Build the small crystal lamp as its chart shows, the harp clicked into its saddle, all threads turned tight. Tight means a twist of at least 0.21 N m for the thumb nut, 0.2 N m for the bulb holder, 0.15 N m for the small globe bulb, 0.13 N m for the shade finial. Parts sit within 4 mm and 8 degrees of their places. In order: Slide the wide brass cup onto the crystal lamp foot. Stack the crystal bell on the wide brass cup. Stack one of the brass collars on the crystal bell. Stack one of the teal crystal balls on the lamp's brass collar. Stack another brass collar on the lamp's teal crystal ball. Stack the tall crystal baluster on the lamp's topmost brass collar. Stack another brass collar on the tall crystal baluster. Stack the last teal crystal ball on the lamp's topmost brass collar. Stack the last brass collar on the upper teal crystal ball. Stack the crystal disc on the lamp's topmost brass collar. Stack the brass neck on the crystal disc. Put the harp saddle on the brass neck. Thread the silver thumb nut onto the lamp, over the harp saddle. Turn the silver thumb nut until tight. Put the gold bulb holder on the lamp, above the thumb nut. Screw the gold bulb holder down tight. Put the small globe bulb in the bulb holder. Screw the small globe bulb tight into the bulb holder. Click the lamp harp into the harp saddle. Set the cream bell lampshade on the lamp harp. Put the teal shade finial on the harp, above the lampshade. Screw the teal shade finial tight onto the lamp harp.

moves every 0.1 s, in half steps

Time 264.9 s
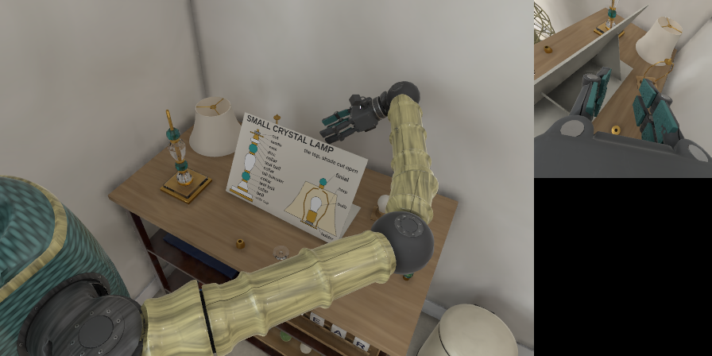C545 R544678479421559518523501597047e558644353

R520600518502526501500
R518602519500526500500
R520600518500526500500
R519594517502524501500
R518584515502522501500
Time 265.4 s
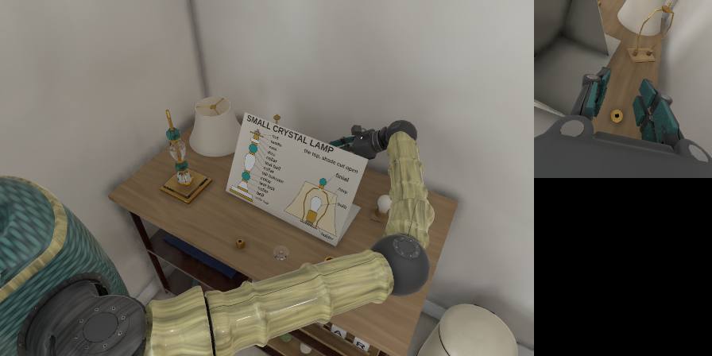C545 R550703484427558535543501590047e558657349

R512564512502518501500
R507542508502512501500
R502520505
hold
hold
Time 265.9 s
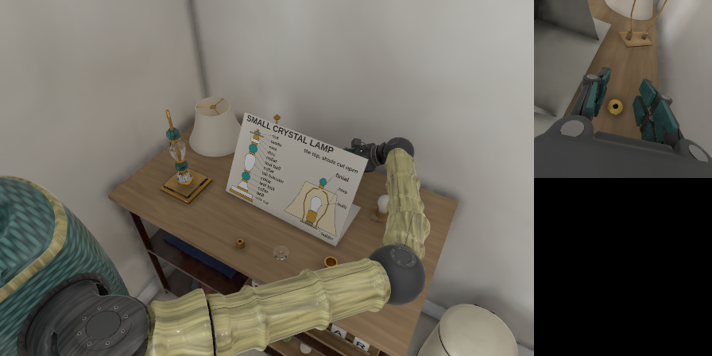C545 R552716486430557543553501585047e558662348

R498498499
hold
hold
R497498501
hold
hold
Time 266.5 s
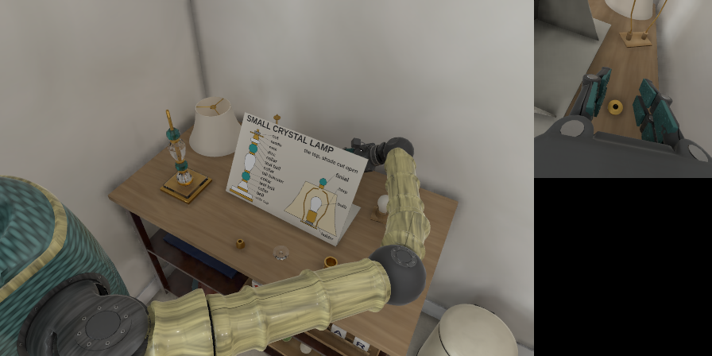C545 R552716486430557543553500585047e558662347

hold
R497520501
R497540501
R498544499
R498536499
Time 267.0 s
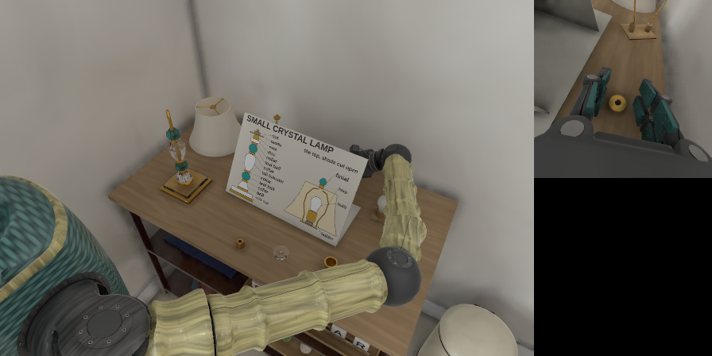C545 R552722486430557543553501585047e557665348

R498522499
R497508501
hold
R498500499498500499471
R500500500
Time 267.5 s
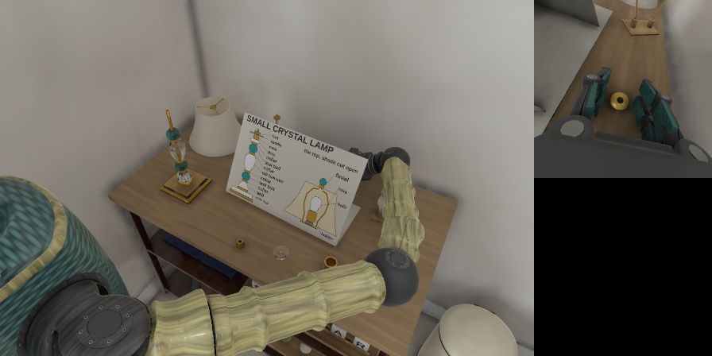C545 R552725486430557543553501585044e556667349

hold
hold
hold
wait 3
R498476499
R498450499
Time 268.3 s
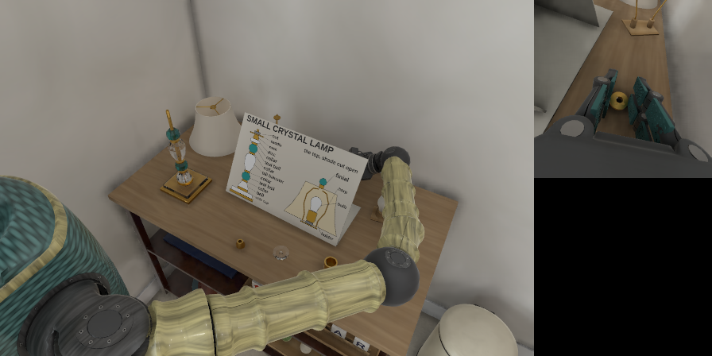C545 R552724486430557543553501585029e557666349

R501420498501498498500
R500404496500494500500
R503394493500492500500
R501390492500490500500
R500388491500488500500
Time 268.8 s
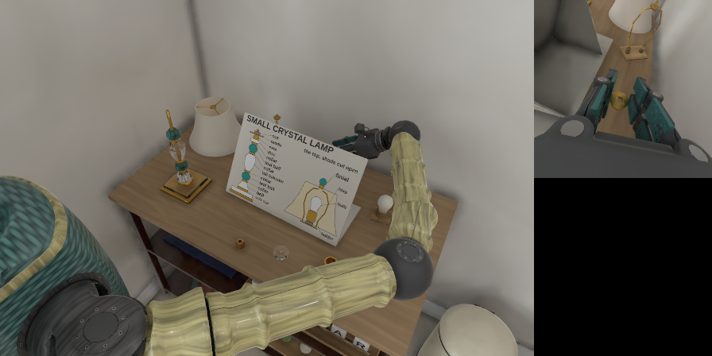C545 R553698484429558540549500587029e560654347

R495388491500488500500
R484390491499488502500
R471396491499486502500
R450406490500486500500
R429416492500486500500
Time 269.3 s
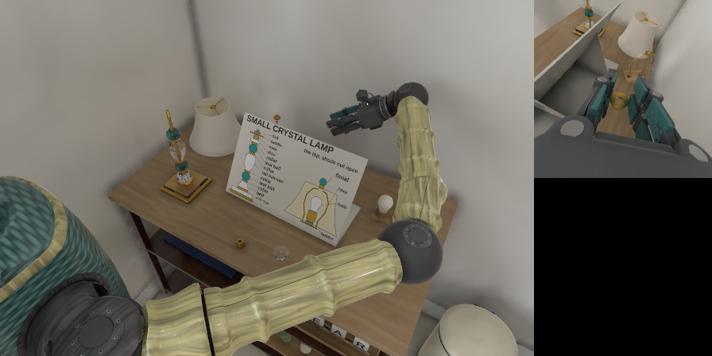C545 R546670482425558531538500592029e560642348

R411434493500486500500
R400452494500486500500
R395464494499486502500e497480507
R392472495499486502500
R391476494501488503500
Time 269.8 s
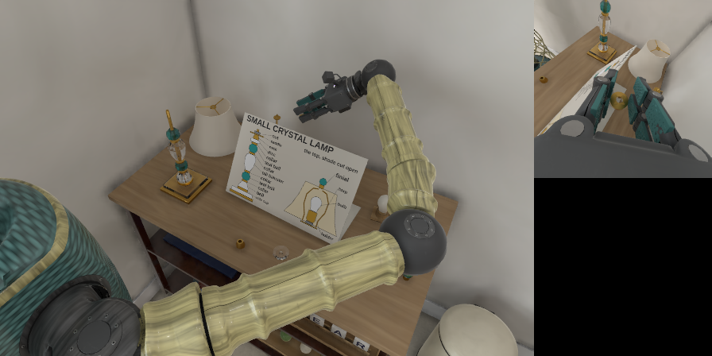C545 R520657480421558521526501596029e560635349

R390474496502488501500
R391476494500488500500
R391476494500488500500
R391476494499488502500
R391476494499488502500
